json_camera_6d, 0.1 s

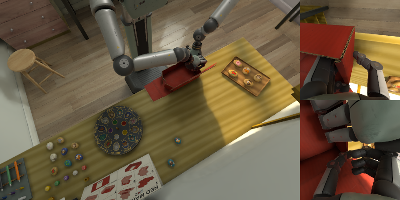R 333 -220 1002, 64 14 76, 64 -64 -42, 0, tips 0 0 145, 23 11 108, 0 11 108, -23 11 109. L 309 -244 1084, 1 68 74, 90 -33 29, 5, tips 0 16 144, 23 -9 145, 0 -7 146, -23 -7 146. Base. Camera 976, -4 -34 -94
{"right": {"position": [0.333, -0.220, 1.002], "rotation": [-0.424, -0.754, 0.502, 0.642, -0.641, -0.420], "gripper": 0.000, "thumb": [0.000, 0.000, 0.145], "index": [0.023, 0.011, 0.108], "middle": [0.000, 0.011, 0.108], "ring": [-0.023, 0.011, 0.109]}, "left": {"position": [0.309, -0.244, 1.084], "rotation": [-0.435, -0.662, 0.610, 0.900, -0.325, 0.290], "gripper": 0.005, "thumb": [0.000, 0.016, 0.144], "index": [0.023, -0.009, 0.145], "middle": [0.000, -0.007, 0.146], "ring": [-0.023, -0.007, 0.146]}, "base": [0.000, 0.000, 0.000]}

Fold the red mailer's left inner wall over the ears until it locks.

{"right": {"position": [0.331, -0.215, 1.011], "rotation": [-0.421, -0.755, 0.503, 0.642, -0.640, -0.422], "gripper": 0.001, "thumb": [0.000, 0.000, 0.145], "index": [0.023, 0.011, 0.109], "middle": [0.000, 0.012, 0.109], "ring": [-0.023, 0.011, 0.109]}, "left": {"position": [0.309, -0.244, 1.084], "rotation": [-0.436, -0.661, 0.611, 0.900, -0.324, 0.291], "gripper": 0.000, "thumb": [0.000, 0.010, 0.142], "index": [0.023, -0.008, 0.144], "middle": [0.000, -0.002, 0.144], "ring": [-0.023, -0.003, 0.144]}, "base": [0.000, 0.000, 0.000]}
